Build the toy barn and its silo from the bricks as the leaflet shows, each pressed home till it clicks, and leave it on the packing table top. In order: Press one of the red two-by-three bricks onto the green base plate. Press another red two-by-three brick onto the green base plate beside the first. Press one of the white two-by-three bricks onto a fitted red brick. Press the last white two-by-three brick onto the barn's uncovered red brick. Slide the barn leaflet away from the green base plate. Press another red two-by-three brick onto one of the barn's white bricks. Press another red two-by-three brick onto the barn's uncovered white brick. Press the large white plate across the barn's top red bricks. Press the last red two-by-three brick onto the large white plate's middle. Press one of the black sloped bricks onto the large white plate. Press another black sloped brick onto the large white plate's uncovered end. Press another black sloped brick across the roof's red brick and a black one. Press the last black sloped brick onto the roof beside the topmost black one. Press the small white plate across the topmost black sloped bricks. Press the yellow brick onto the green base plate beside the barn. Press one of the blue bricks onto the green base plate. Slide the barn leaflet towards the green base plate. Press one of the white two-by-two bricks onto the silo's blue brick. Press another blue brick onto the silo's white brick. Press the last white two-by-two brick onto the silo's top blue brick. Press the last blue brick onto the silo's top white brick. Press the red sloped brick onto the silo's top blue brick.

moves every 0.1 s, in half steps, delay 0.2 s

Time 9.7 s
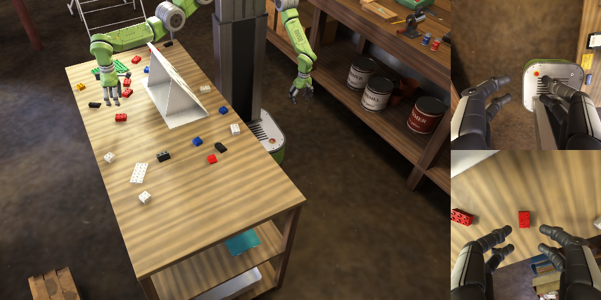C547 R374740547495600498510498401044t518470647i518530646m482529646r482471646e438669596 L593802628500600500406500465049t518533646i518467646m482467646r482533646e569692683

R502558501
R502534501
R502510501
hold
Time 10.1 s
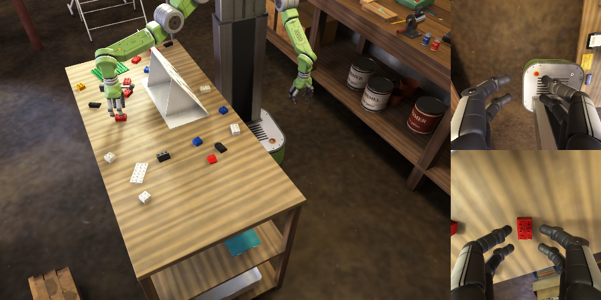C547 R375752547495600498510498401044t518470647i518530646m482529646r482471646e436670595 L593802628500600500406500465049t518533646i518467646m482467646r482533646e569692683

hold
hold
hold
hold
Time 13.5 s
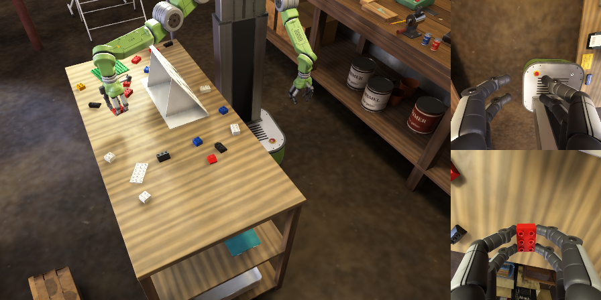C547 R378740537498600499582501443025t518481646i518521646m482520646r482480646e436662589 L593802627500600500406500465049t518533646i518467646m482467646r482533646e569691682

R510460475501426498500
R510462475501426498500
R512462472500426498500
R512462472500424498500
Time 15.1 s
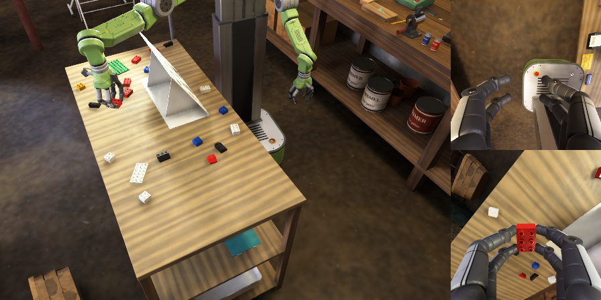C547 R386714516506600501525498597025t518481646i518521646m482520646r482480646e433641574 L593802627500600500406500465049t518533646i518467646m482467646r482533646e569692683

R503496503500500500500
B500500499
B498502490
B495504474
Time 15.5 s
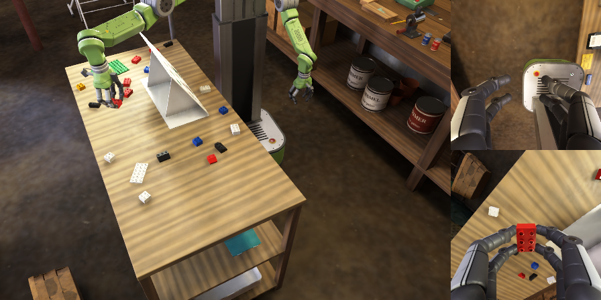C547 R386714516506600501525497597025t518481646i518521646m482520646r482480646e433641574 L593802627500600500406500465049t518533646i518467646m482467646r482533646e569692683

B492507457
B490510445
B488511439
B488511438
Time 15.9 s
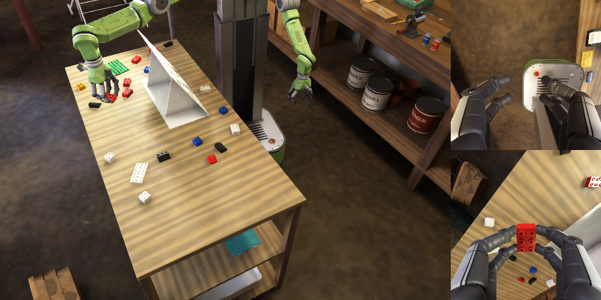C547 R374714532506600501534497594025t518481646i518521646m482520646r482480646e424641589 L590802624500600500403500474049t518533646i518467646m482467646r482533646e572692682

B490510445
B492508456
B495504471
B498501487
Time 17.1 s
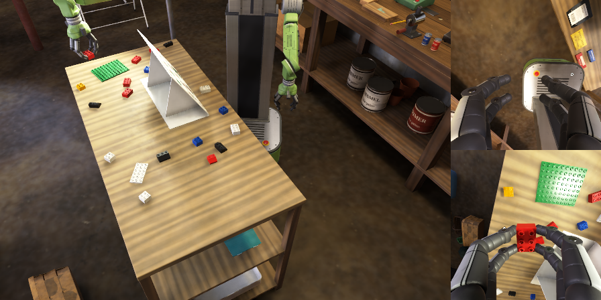C547 R330714619506600498570497571025t518481646i518521646m482520646r482480646e400641645 L565802611500600500401500517049t518533646i518467646m482467646r482533646e573692671

B497498474
hold
hold
hold
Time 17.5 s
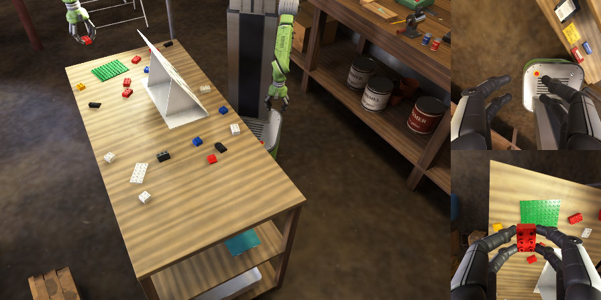C547 R325714638506600497576498565025t518481646i518521646m482520646r482480646e396641657 L558802610500600500403500525049t518533646i518467646m482467646r482533646e571692668

hold
hold
hold
hold
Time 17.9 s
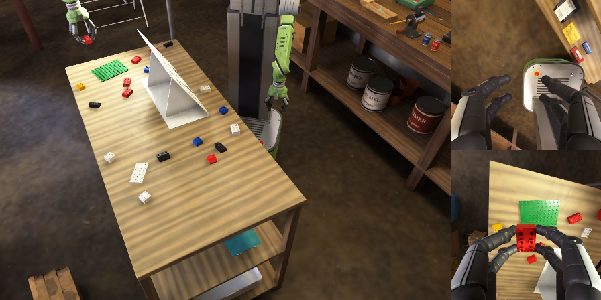C547 R326714636506600498576497565025t518481646i518521646m482520646r482480646e396641657 L559802609500600500403500525049t518533646i518467646m482467646r482533646e571692669

hold
hold
R504498501 L502502500
R502506501e498508500 L502508501e500508500
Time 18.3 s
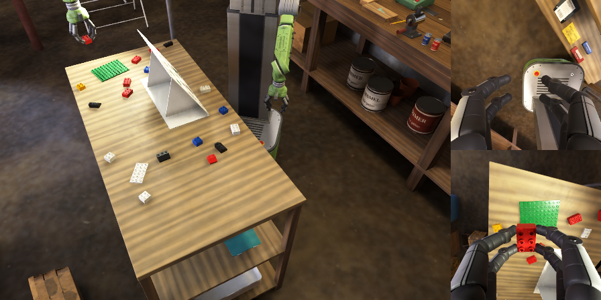C547 R325714637506600497576497565025t518481646i518521646m482520646r482480646e396641657 L558802609500600500403500525049t518533646i518467646m482467646r482533646e571692669

R503520503e498520500 L502520501e500522502
R503532503e500534500 L500534502e500536502
R502542501e498542500 L500544500e500542498
R502550500e498544499 L502552501e499546494
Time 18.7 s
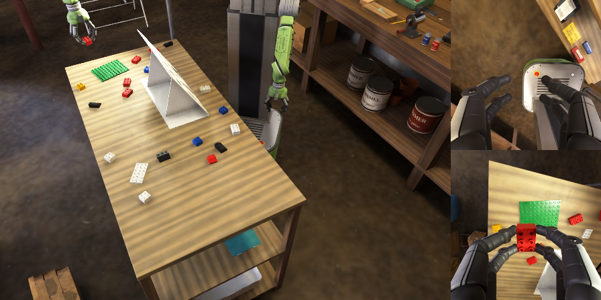C547 R325719637506600497576497565025t518481646i518521646m482520646r482480646e396645657 L558807609500600500403500525049t518533646i518467646m482467646r482533646e571696668

R504548501e498544500 L502550500e499546496
R504544501e500544500 L502548500e500546498
R502540501e498544500 L502544500e500544500
R502542501e498544500 L500544502e500544502
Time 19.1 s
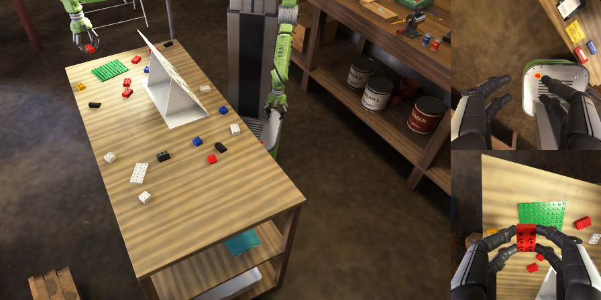C547 R325728637506600497576497565025t518481646i518521646m482520646r482480646e396655657 L558817609500600500403500525049t518533646i518467646m482467646r482533646e570706667

R502542501e498544500 L500544502e500544500
R502538501e500542500 L502542501e500542502
R502536501e500540500 L502540501e500542502
R504538501e500540500 L502540501e500542502
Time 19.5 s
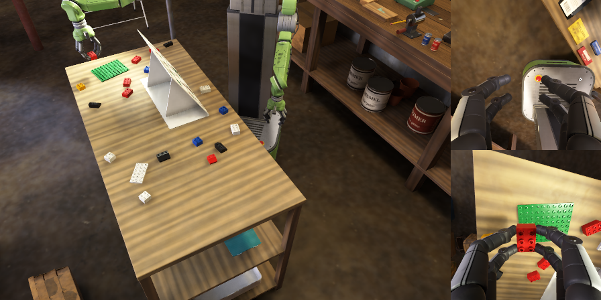C547 R325738637506600497576497565025t518481646i518521646m482520646r482480646e396665657 L558827609500600500403500525049t518533646i518467646m482467646r482533646e571716668

R505540503e500542500 L502540500e500542500
R502536501e500540500 L500538500e500540502
R502526501e500538500 L500530500e501538506
R502514501e500524500 L502516501e502526508
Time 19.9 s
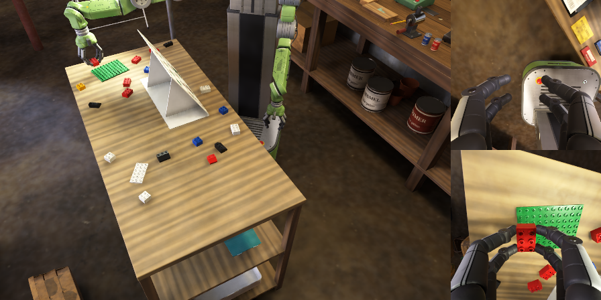C547 R325747637506600497576497565025t518481646i518521646m482520646r482480646e396674657 L559836609500600500403500525049t518533646i518467646m482467646r482533646e571725668

hold
hold
hold
L500502500
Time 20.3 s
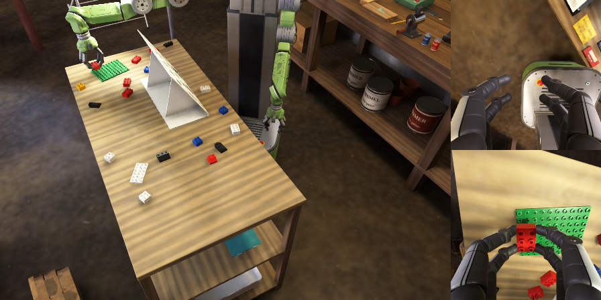C547 R325750637506600497576498565025t518481646i518521646m482520646r482480646e396678657 L559839610500600500403500525049t518533646i518467646m482467646r482533646e571728669

hold
R505502497
R511512485500498500500 L502500501
R514522480
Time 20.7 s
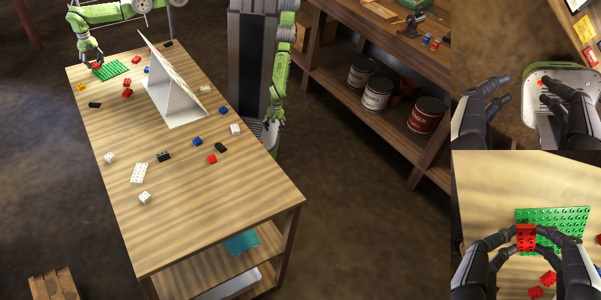C547 R325751636506600497576497565025t518481646i518521646m482520646r482480646e396678657 L558839609500600500403500525049t518533646i518467646m482467646r482533646e571728669

R510526489
R504520499
R502510501
hold
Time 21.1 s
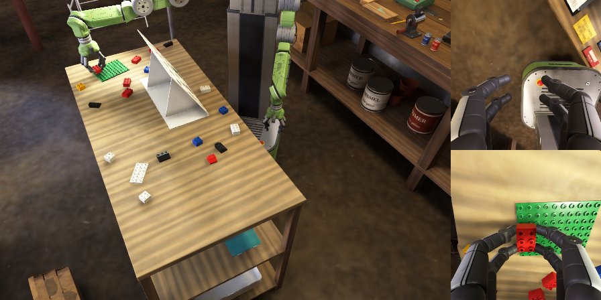C547 R327756634506600498575497566025t518481646i518521646m482520646r482480646e397680655 L559839609500600500403500525049t518533646i518467646m482467646r482533646e571728669

hold
R502496501500500502500
hold
hold
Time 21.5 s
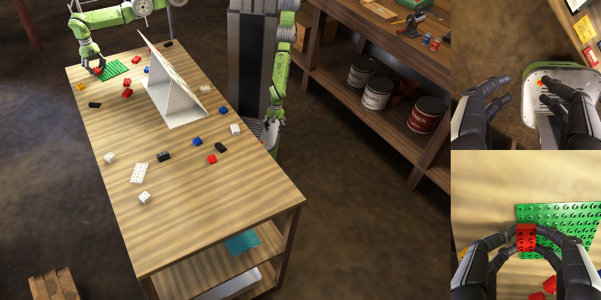C547 R327756634506600498575497566025t518481646i518521646m482520646r482480646e397680655 L558839610500600500403500525049t518533646i518467646m482467646r482533646e571728669

R503500503500496500500
R503502503500494500500
R502504501
R502504501
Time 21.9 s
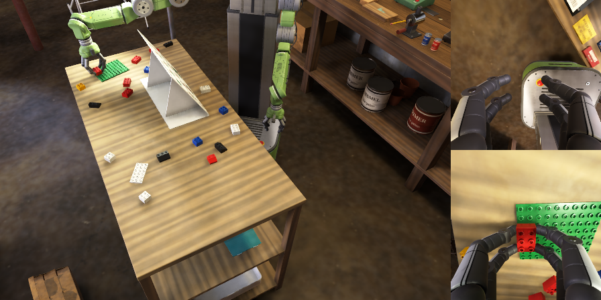C547 R327757634505600498574497567025t518481646i518521646m482520646r482480646e397680655 L558839609500600500403500525049t518533646i518467646m482467646r482533646e571728669

R502506501
R504512501
R504520501t500526487m500461477
R504530501
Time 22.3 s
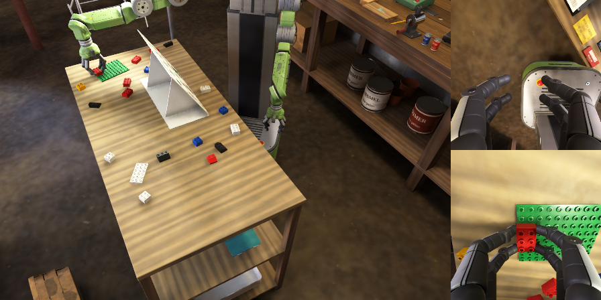C547 R327758634505600498574498568025t518481646i518522646m482521646r482480646e396680655 L559839609500600500403500525049t518533646i518467646m482467646r482533646e571728669

R502540501
R504542501t500527486m500461479
R505544503
hold
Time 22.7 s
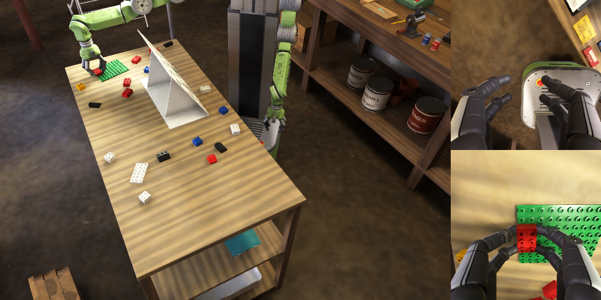C547 R326759634504600498574499568024t518482645i518522645m482521645r482481645e394676654 L559839610499600500403499525049t518533646i518467646m482467646r482533646e571728669

R503534503e511534503
R505524503e522560507
R505514503e522558507
R505504503e518538506
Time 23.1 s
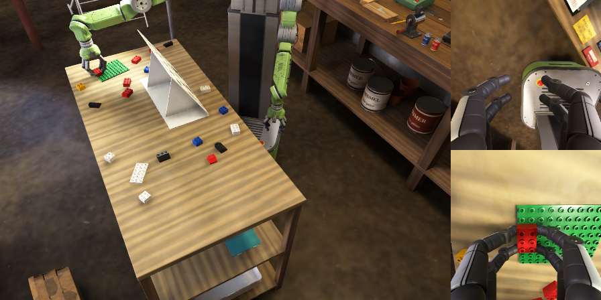C547 R326759634504600498574498568024t518482645i518522645m482522645r482481645e395681655 L559839610499600500403500525049t518533646i518467646m482467646r482533646e571729669

R507504502
hold
hold
R505500503t500520491i500470487m500469486r500529486
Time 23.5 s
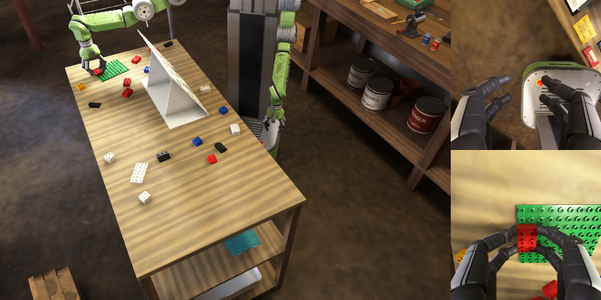C547 R326759634505600498574498568025t518482645i518522645m482521645r482481645e397686655 L558839609500600500403500525049t518533646i518467646m482467646r482533646e571729669

R505498503t500507498i500489497m500489497r500511497
Rt500499500i500500501m500500501r500500501
R502498501t500499500i500501500m500501500r500499500
Rt500499500i500502500m500501500
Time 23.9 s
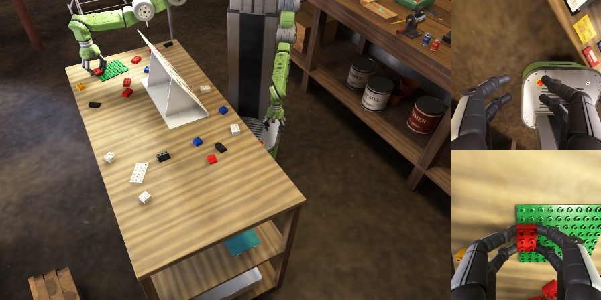C547 R327759634505600498574497568027t518480646i518523646m482522646r482479646e397686655 L558839609500600500403500525049t518533646i518467646m482467646r482533646e571729669

R502494501t500499499m500502499r500499499
R505468505t500497500i500503500m500503500r500498500
R513440511498498500500r500497500
R541442531500494500500t500497500r500497500
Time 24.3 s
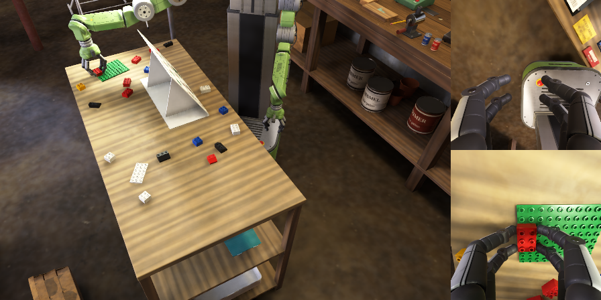C547 R327754634505600498573498568033t518477645i518526646m482525646r482477646e398687656 L558839609500600500403500525049t518533646i518467646m482467646r482533646e571729669

R569460555500492502500t500497500r500497500
R589482571500492502500t500497501i500500501m500501501r500497501
R597496575500492500500i500500501
R597504577502490500500i500501501m500501501
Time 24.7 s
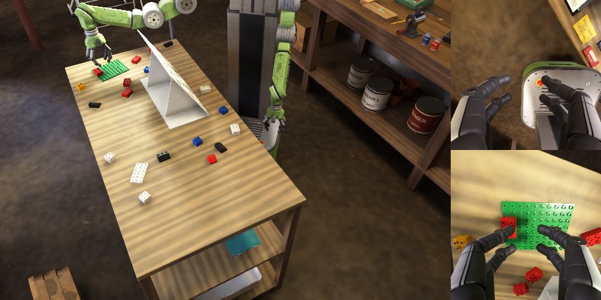C547 R339747644503600498570500571037t518474646i518527646m482527646r482474646e411702662 L559839610500600500403500525049t518533646i518467646m482467646r482533646e571729669

R595506578502490500500t500499500m500501500e594518539 Le500502500
R598506579502490500500
R598504579502490500500
R598504579502490500500
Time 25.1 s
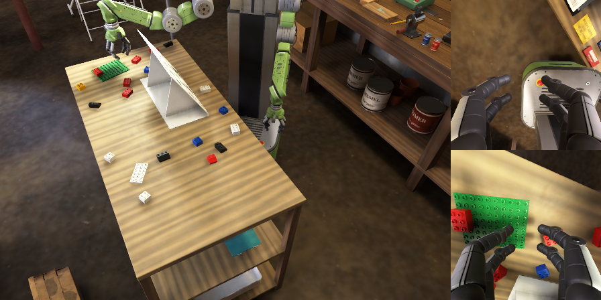C547 R360748661501600498565501576039t518472646i518528647m482528647r482472647e432709671 L558839609500600500403500525049t518533646i518467646m482467646r482533646e571729669

R596504580502490500500
R595506578502490500500
R592506574502490500500
R576510560502492500500
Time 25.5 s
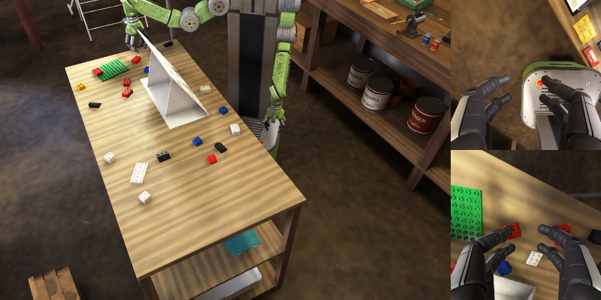C547 R383749680499600499558501581040t518472646i518528647m482528647r482472647e454711676 L559839610500600500403500525049t518533646i518467646m482467646r482533646e571729669

R554516542501494498500
R529514524
hold
R500500500502500500500
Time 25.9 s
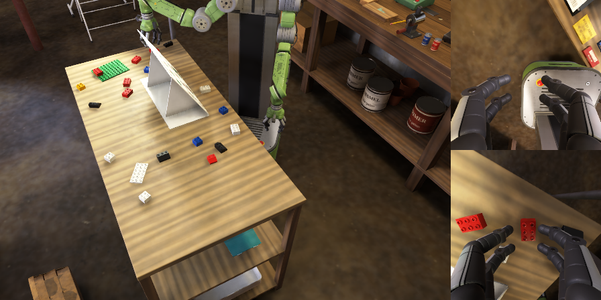C547 R393752687500600499555501583040t518472646i518528647m482528647r482472647e465712677 L559839610500600500403500525049t518533646i518467646m482467646r482533646e571729669

hold
hold
R502516501t500498500i500502500m500502500r500498500
R502532500e506510499
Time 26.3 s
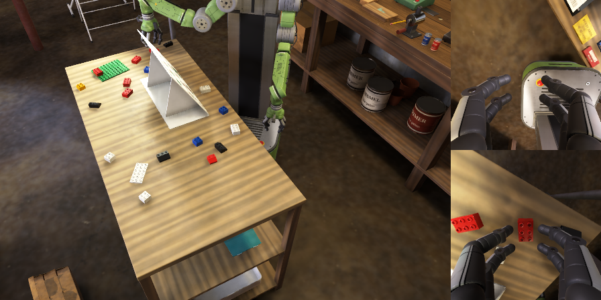C547 R393752687500600500555500583040t518472646i518528647m482528647r482472647e465712677 L559839610500600500403500525049t518533646i518467646m482467646r482533646e571729669

R500536500r500498500e508510498
R502534500
R502520500
hold
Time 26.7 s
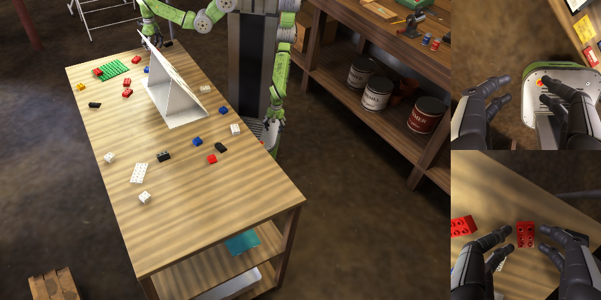C547 R393759687500600500556500583043t518470646i518530647m482530647r482471647e466715677 L559839610500600500403500525049t518533646i518467646m482467646r482533646e571729669

hold
Rt500502500i500497500m500497500r500503500
Rt500508500i500491500m500491500r500508500
Rt500512500i500487500m500488500r500512500
Rt500511500i500487500m500488500r500512500
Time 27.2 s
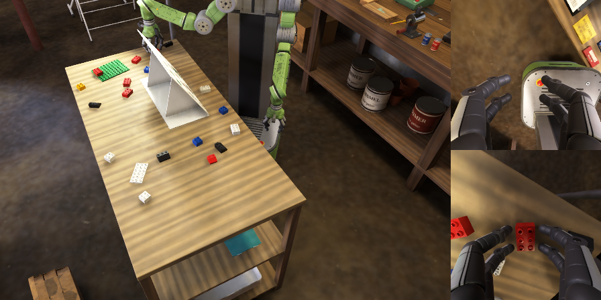C547 R393760687500600500555500583038t518473646i518527647m482527647r482473647e467716676 L559839610500600500403500525049t518533646i518467646m482467646r482533646e571729669

Rt500502500i500495499m500496499r500504499
R500496500t500512495i500480491m500481492r500519492
R498468499t500523489i500466482m500466482r500533483
R487438491500502500500t500528485i500461477m500461477r500540477
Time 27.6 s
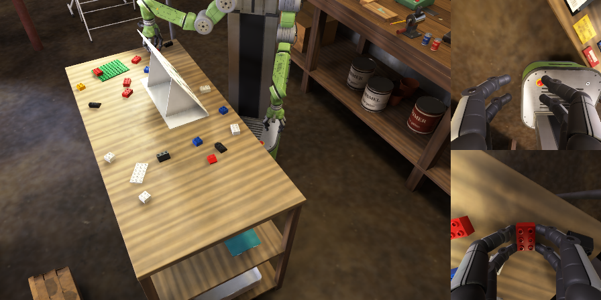C547 R393759687500600500556500583027t518478647i518521647m482521647r482478647e467715676 L559839610500600500403500525049t518533646i518467646m482467646r482533646e571729669

R459442467500506500500m500462478r500539478e457458500 Le500500502
R428462441500510500500m500462479e430462499
R410486425500512500500t500526487r500538479e413478490
R400500419498514500500
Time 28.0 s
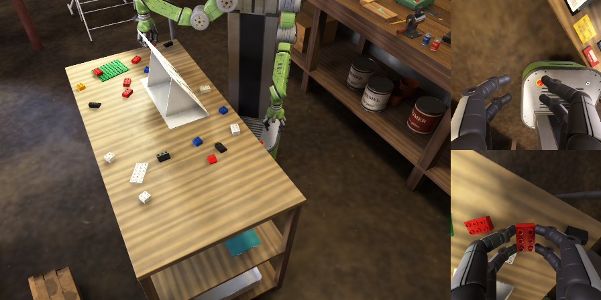C547 R384749680500600500559500581025t518479645i518520646m482520646r482479646e457708676 L559839610500600500403500525049t518533646i518467646m482467646r482533646e571729669

R398506418498514500500
R398504418499514502500
R399504418499514502500
R402504419499514502500
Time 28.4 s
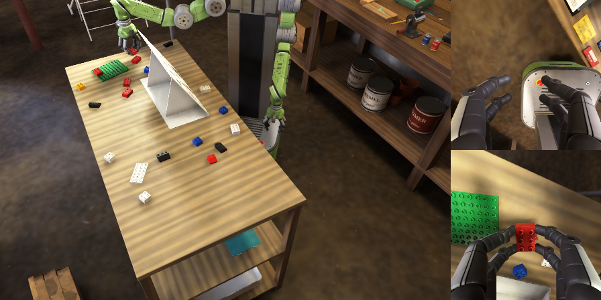C547 R362750663501600500567499574025t518479645i518520646m482520646r482479646e435705671 L558839610500600500403500525049t518533646i518467646m482467646r482533646e571729669

R407506424499514504500
R420510433499512504500
R453522458497508505500
R484532485
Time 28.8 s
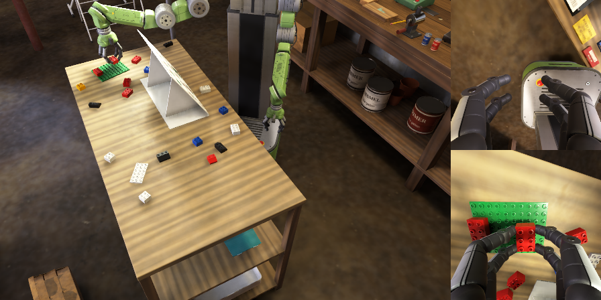C547 R342752646502600500574498567025t518479645i518520646m482520646r482479646e415699663 L558839609500600500403500525049t518533646i518467646m482467646r482533646e571729669

R498522500
hold
R502500501
R502500501500500500500
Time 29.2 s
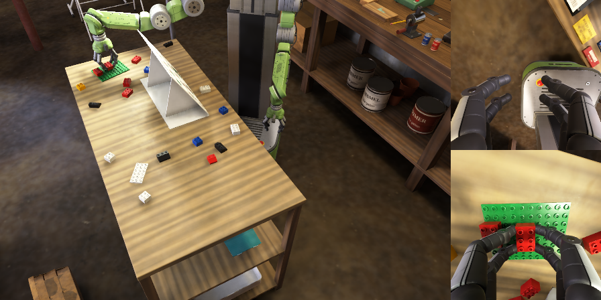C547 R339756644500600499575501566025t518479645i518520646m482520646r482479646e414701662 L559839610500600500403500525049t518533646i518467646m482467646r482533646e571729669

hold
hold
R502500501500500502500
R503502503
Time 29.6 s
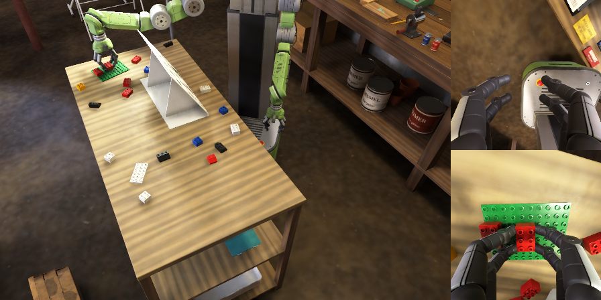C547 R339756644500600499575500566025t518479645i518520646m482520646r482479646e414701662 L558839609500600500403500525049t518533646i518467646m482467646r482533646e571729669

R503504503502502501500
R502506501
R502510500
R502512501
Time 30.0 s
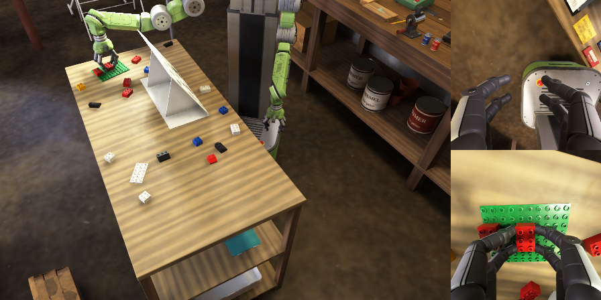C547 R339758644499600501576500565025t518479645i518520646m482520646r482479646e415702662 L559839610500600500403500525049t518533646i518467646m482467646r482533646e571729669

R502520501
R502532501
R502540501
R504544501
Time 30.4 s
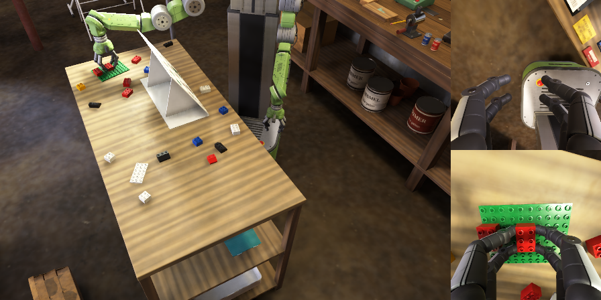C547 R339759644498600500576501566024t518480645i518520646m482521645r482480645e415702662 L559839610500600500403500525049t518533646i518467646m482467646r482533646e571729669

R504546501
R504544501
R502534501
R504524501
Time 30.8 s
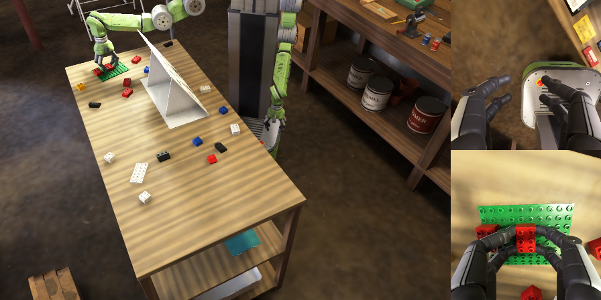C547 R339759644497600500576502565024t518480645i518520645m482520645r482480645e414702662 L559839610499600500403499525049t518533646i518467646m482467646r482533646e571729669

R504514501
R504506501
R504504501
hold
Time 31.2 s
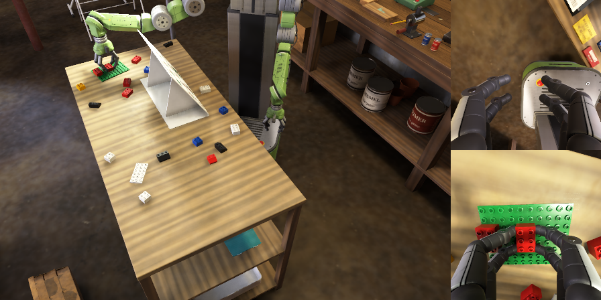C547 R339759644499600500576501565025t518480645i518520645m482521645r482480645e415702662 L559839610500600500403500525049t518533646i518467646m482467646r482533646e571730669

hold
R502502501500498500500t500514495i500479492m500479492r500521492
R502498501t500501500i500499500m500499500r500501500
Rt500499500i500501500m500501500r500499500
Rt500499500i500501500m500501500r500499500
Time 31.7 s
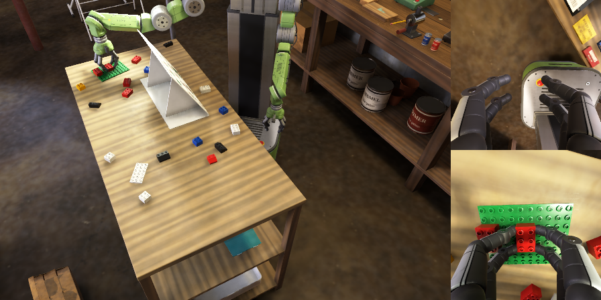C547 R339759644499600500575501566025t518479645i518521646m482521645r482479645e415702662 L559839610500600500403500525049t518533646i518467646m482467646r482533646e571729669

Rt500498500i500501500m500501500r500499500
R506494499t500498500i500501500m500502500r500498500
R510468491500502500500t500494500i500506500m500506500r500494500
R520438479t500494500m500506500r500493500
